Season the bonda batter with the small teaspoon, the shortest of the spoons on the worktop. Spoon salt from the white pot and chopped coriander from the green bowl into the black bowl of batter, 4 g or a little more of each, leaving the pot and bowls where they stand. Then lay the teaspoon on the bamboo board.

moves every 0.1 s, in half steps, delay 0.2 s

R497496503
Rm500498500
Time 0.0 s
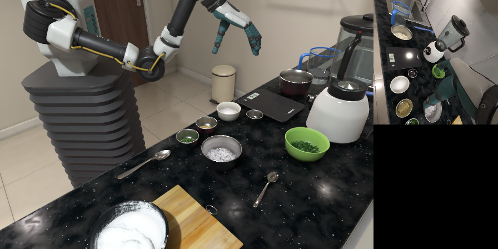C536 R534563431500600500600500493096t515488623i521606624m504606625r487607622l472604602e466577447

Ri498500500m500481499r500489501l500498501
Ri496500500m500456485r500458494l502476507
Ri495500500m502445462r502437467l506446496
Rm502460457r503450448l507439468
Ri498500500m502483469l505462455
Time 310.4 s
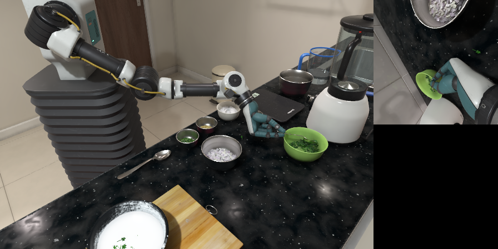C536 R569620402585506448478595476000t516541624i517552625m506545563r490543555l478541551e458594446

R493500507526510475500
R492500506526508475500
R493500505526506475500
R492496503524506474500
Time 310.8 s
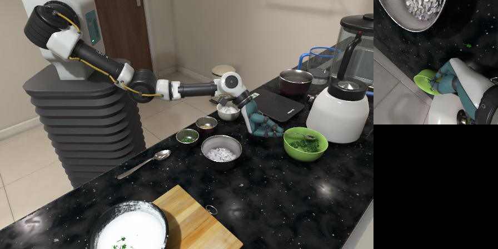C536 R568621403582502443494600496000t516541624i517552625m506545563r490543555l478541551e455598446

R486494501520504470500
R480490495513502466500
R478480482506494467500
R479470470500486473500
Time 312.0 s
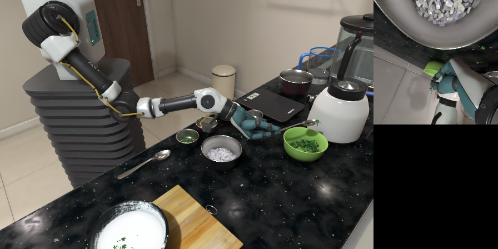C536 R562612394586478455529595510000t516541624i517552625m506545563r490543555l478541551e440611436

hold
Rt504521491
hold
hold
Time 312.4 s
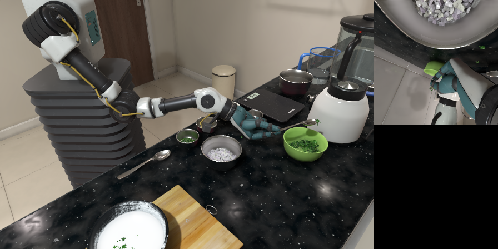C536 R562612393586478455530595510000t516541624i517552625m506545563r490543555l478541551e440611436

hold
hold
hold
R496488499498498523500
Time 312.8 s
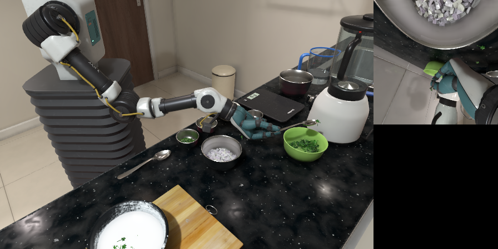C536 R562612394586478455529595510000t516541624i517552625m506545563r490543555l478541551e440611436

R493480496496496545500
R494470495494494557500
R493474496495494558500
R494472495497494560500
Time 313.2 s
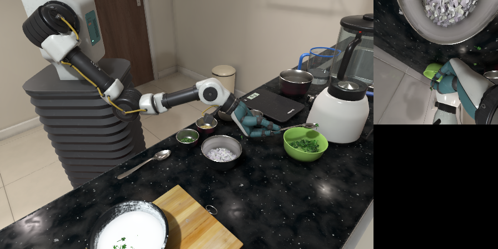C536 R561610393590499457505600508000t516541624i517552625m506545563r490543555l478541551e446607435

R494474495495494561500
R496474496494494560500
R496476496495496555500
R496482499497498535500
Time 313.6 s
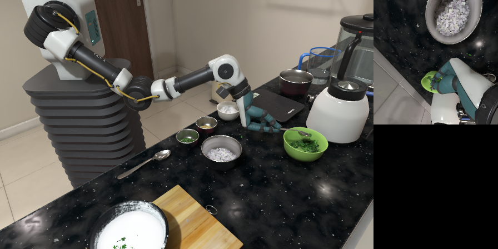C536 R560607391586534461465593503000t516541624i517552625m506545563r490543555l478541551e459593434

R496490502499500516500
hold
hold
hold
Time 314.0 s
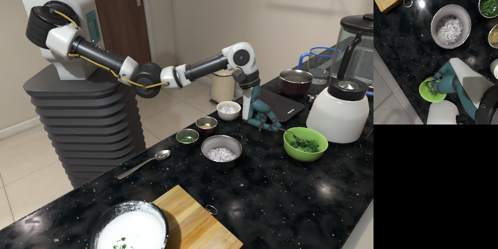C536 R560606391579547461450586502000t516541624i517552625m506545563r490543555l478541551e465585434

hold
hold
hold
hold
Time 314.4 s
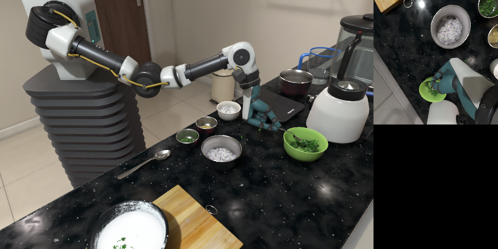C536 R560606391579547461450586502000t516541624i517552625m506545563r490543555l478541551e465585434

hold
hold
hold
hold
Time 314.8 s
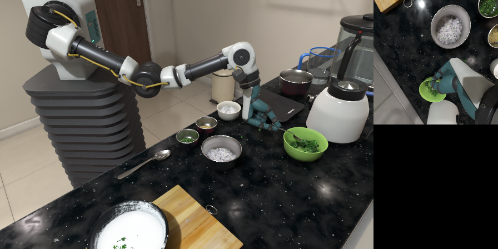C536 R560606391579547461450586502000t516541624i517552625m506545563r490543555l478541551e465585434

hold
R506514503501498501500
R511530502503496503500
R511532502503496503500
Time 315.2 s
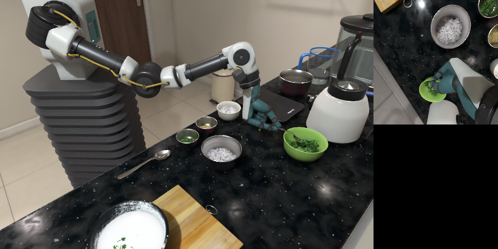C536 R560607391579547462449586502000t516541624i517552625m506545563r490543555l478541551e465585434

R506524503500498503500
R503520503
R502520504499498501500
R504520504498496496500
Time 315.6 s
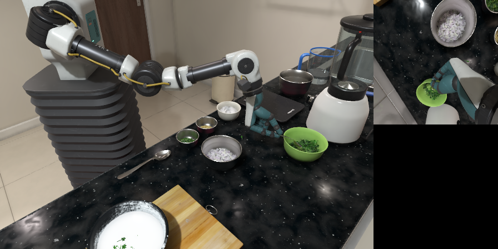C536 R562614391579550463447585502000t516541624i517552625m506545563r490543555l478541551e466583434

R507520504498496490500
R510518504499496486500
R514514505499498483500
R514514505502498483500
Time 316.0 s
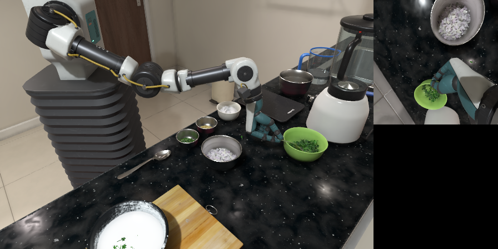C536 R564618392582545465452588500000t516541624i517552625m506545563r490543555l478541551e464586434

R513512507504500481500
R500514503506500476500
R489516500507500469500
R480514498513502468500
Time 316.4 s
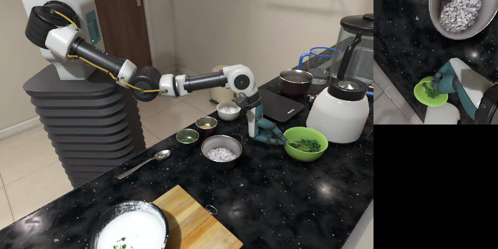C536 R567621392588534466464593502000t516541624i517552625m506545563r490543555l478541551e461591434

R483508501519504471500
R487506502526506478500
R490506502530506482500
R492504500530508482500
